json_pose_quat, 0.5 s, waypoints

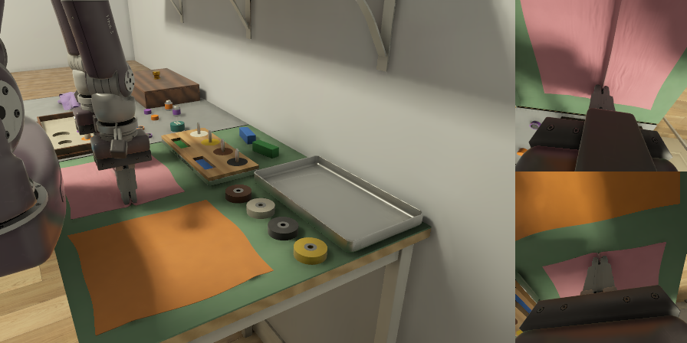R 265 71 13, 0 0 -100, -100 6 0, 2. L 268 279 13, 0 0 -100, -100 1 0, 2. Base. Camera 116 -667 398, 46 78 -43, 86 -51 -1
{"right": {"position": [0.265, 0.071, 0.013], "rotation": [0.003, -0.687, 0.726, 0.001], "gripper": 0.002}, "left": {"position": [0.268, 0.279, 0.013], "rotation": [0.001, -0.702, 0.712, 0.001], "gripper": 0.002}, "base": [0.000, 0.000, 0.000]}

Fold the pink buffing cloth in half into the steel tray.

{"right": {"position": [0.265, 0.070, 0.088], "rotation": [0.003, -0.687, 0.727, 0.001]}, "left": {"position": [0.268, 0.279, 0.088], "rotation": [-0.001, -0.702, 0.712, 0.002]}}
